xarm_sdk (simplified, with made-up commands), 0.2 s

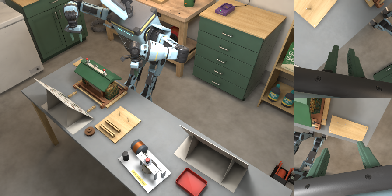R 417 -296 320, 0 0 -100, 52 -86 0, 60. L 403 368 317, 0 0 -100, -84 -54 0, 20. Base. Camera 1303 1346 1440, -50 -49 -72, -68 73 -3
right.set_servo_cartesian([417.0, -296.4, 320.4, 179.9, -0.2, 31.0])
right.set_gripper_position(462)
left.set_servo_cartesian([402.6, 368.3, 316.5, -179.7, 0.1, -57.3])
left.set_gripper_position(155)
base.move(0.0, 0.0, 0.0)

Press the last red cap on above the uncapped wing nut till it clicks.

right.set_servo_cartesian([409.9, -342.2, 320.5, 179.7, 0.2, 30.9])
left.set_servo_cartesian([402.6, 368.5, 316.4, -179.7, 0.1, -57.3])
base.move(0.1, 0.0, 0.0)
